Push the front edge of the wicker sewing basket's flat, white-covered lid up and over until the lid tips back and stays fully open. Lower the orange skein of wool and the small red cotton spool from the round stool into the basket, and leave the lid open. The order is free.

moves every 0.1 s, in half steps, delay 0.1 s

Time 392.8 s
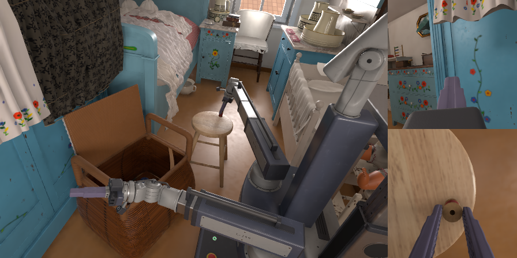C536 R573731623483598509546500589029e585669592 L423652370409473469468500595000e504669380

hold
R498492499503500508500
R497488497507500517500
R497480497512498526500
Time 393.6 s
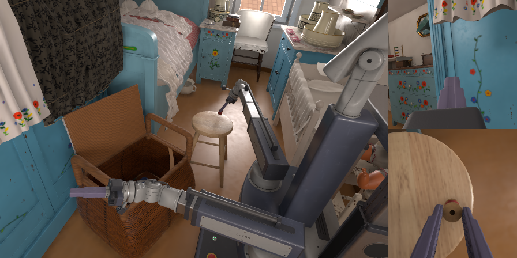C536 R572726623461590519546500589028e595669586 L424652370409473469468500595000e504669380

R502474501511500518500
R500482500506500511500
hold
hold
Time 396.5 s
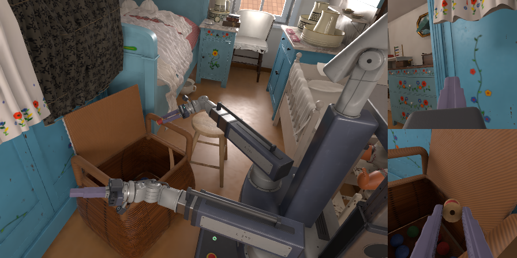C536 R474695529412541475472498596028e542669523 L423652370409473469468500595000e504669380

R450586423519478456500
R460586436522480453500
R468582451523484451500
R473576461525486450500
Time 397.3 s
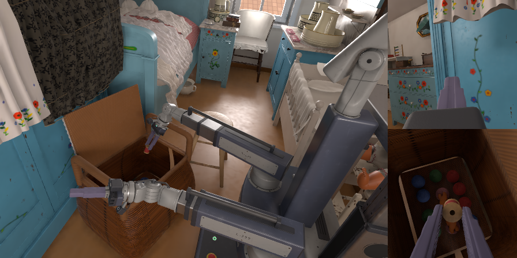C536 R459725507461590479448498586028e503669505 L423652369409473469468500595000e504669380

R487520494519498466500
R490512496514500475500
R494504498507502485500
hold
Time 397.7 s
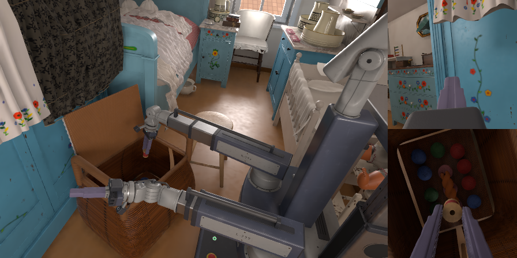C536 R456731506484598491447500585028e488669499 L423652369409473469468500595000e504669380

hold
hold
R500500500 L500500500
R500506500e500508500 L500508500e499508502
R500518500e500520500 L500518500e499520502
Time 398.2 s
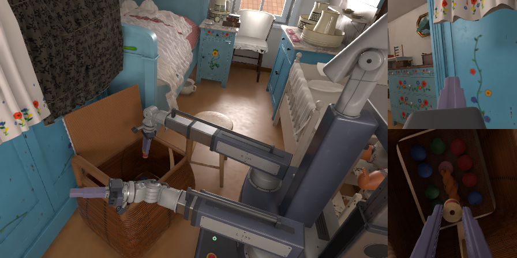C536 R456731506487599492447500585028e486669498 L423652369409473469468500595000e504669380

R500530500e500532500 L500530500e499532502
R500542500e500542500 L500542500e500542500
R500550500e498548499 L501550498e502548501
R500558500e496550499 L501558498e502550501
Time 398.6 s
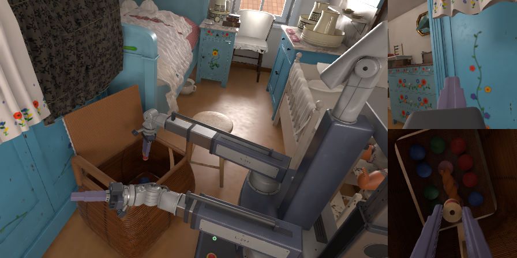C536 R456736506487599492447500585028e486674499 L423658370409473469468500595000e504674380

R500560500e496548499 L500560500e502548501
R500560500e497548497 L500558500e500548503
R500558500e498548499 L500554500e499548502
R500558500e500548500 L501550498e500548500
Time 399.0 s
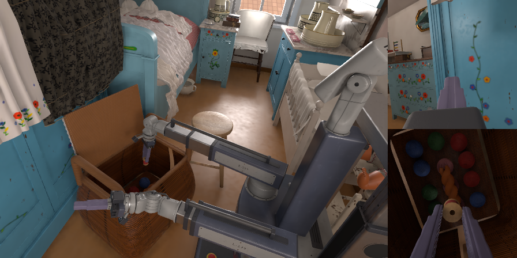C536 R456747506487599492447500585028e486685498 L423669370408475469468500595000e504685380

R500560500e500548500 L500552500e500548500
R500560500e500548500 L500552500e500548500
R501560498e498548499 L500554500e499548502
R501558498e500548500 L501552498e500548500
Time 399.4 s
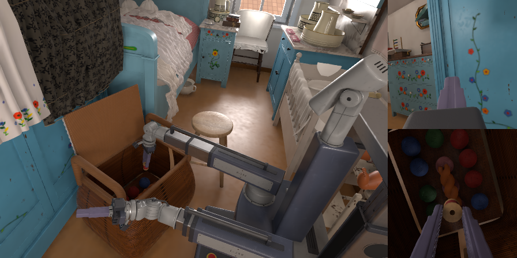C536 R456757506487599492447500585028e485695498 L423679370408475469468500595000e504695380

R500560500e498548499 L501554498e500548500
R500558500e500548500 L500552500e499548502
R500560500e498548499 L500552500e499548502
R500560500e500548500 L500552500e499548502
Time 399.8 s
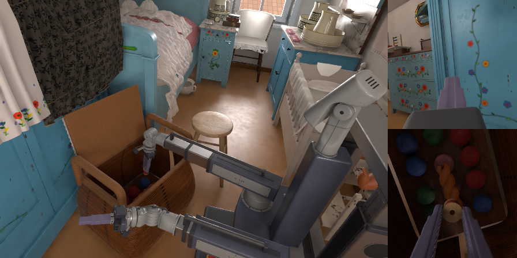C536 R456767506487599492447500585028e486705498 L423689370408475469468500595000e504705380

R500560500e498548499 L501552498e500548500
R500558500e500548500 L500552500e500548500
R500560500e500548500 L500552500e499548502
R500556500e500548500 L500548500e499548502
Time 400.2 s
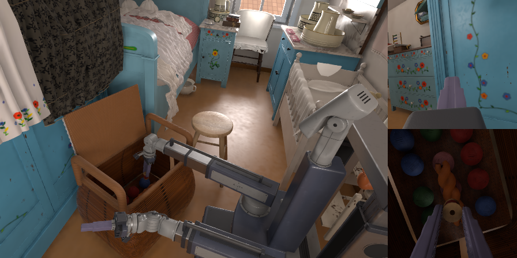C536 R456777506487599492447500585028e486714498 L423699370408475469468500595000e504714380

R500548500e503548500 L501540498e497548500
R500536500e504538501 L500530497e497538500
R500520500e502522501 L498518499e497522500
L500504500
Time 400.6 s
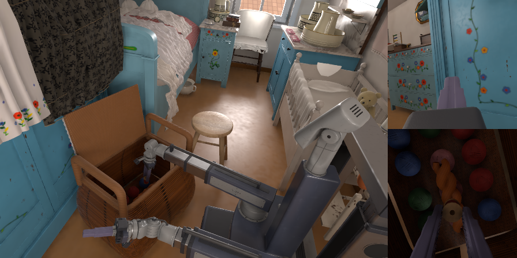C536 R456786506487599492447500585028e486724499 L423707369409473469468500595000e504724380

hold
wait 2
R500498500500500500517
hold
hold
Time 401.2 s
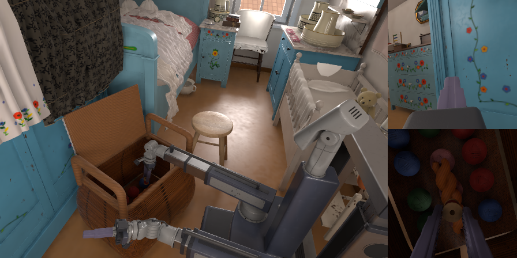C536 R456787506487599492447500585028e486725499 L423708369409473469468500595000e504725380

hold
hold
hold
hold
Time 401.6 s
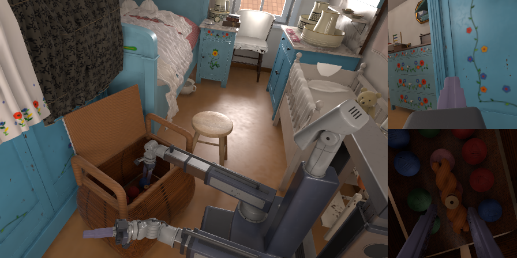C536 R456787506487599492447500585045e486725499 L423708369409473469468500595000e504725380

hold
hold
hold
R503498500
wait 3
R500496500 L500496500
R500490500 L500490500
R500480500e500482500 L500480500e499482502
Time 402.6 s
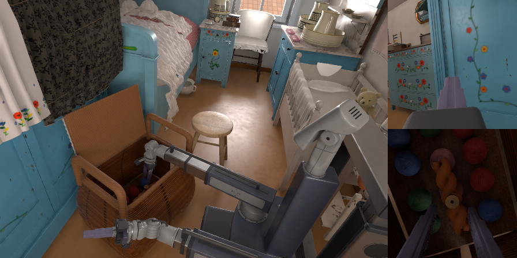C536 R456787506487599492447500585045e486725499 L423708369409473469468500595000e504725380

R500468500e500470500 L500468500e499470502
R500456500e500460500 L500458500e499460502
R500448500e500454500 L501448498e499454502
R500438500e503452500 L501440498e497452500
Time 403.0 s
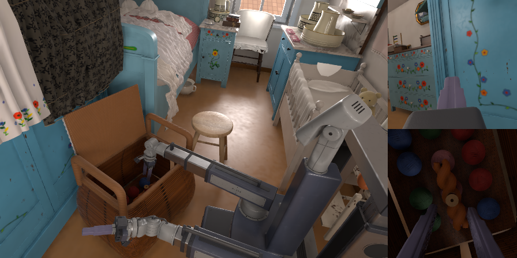C536 R456781506487599492447500585045e486719499 L423703370409473469468500595000e504719380

R500436500e504452501 L501438498e497452500
R500436500e504452501 L500440500e497452500
R500438500e500452500 L500444500e499452502
R500436500e501452498 L500442500e499452502
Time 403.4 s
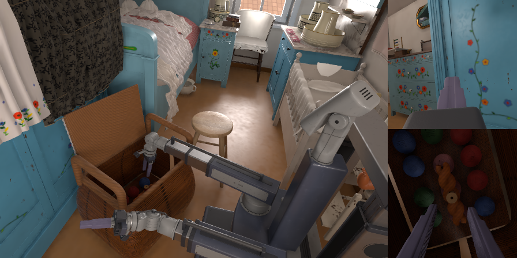C536 R456771506486599491447500585045e487709499 L423692369409472470468500595000e504709380

R500436500e501452498 L500444500e499452502
R500438500e501452498 L500444500e499452502
R500438500e500452500 L500446500e499452502
R500438500e500452500 L500446500e499452502
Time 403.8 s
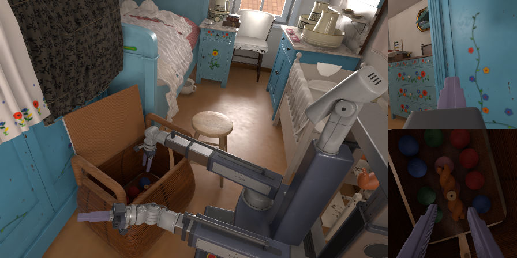C536 R456761506486599491447500585045e487699499 L423682369409471470468500595000e504699380

R501436498e501452498 L500444500e499452502
R501438498e501452498 L500446500e500452500
R500438500e500452500 L501444498e500452500
R500438500e500452500 L501446498e500452500
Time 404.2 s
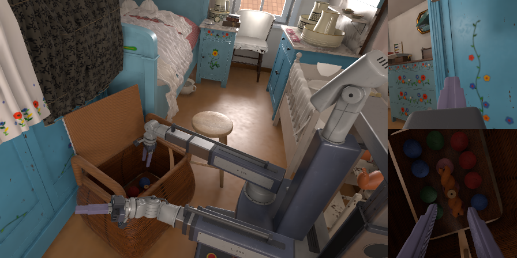C536 R456751506486599491447500585045e487689499 L423672370409471470468500595000e504689380

R500436500e500452500 L501444498e499452502
R500436500e500452500 L500444500e499452502
R500438500e500452500 L500444500e499452502
R500442500e498452499 L500448500e499452502
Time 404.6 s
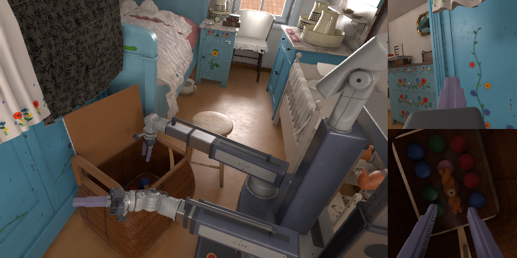C536 R456741506486599491447500585045e487679499 L423662369409471470468500595000e504679380

R500450500e497452497 L500458500e502452501
R500464500e497464497 L500470500e502464501
R501480498e498482499 L501484498e500482500
hold
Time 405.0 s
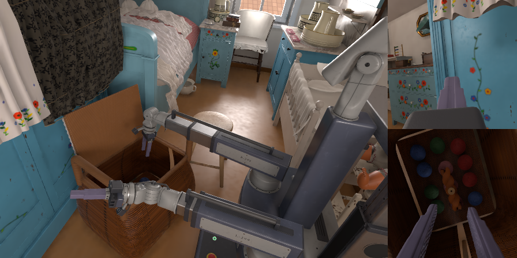C536 R456732506487599492447500585045e486670499 L423654370409473469468500595000e504670380

hold
hold
hold
R500498500
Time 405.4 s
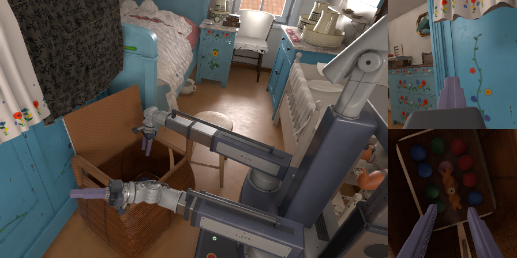C536 R456732506487599492447500585045e486670499 L423653369409473469468500595000e504670380

L500498500
hold
hold
hold
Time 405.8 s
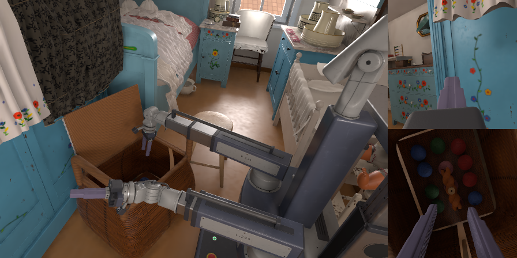C536 R456732506487599492447500585045e486670499 L423653369409473469468500595000e504670380

done
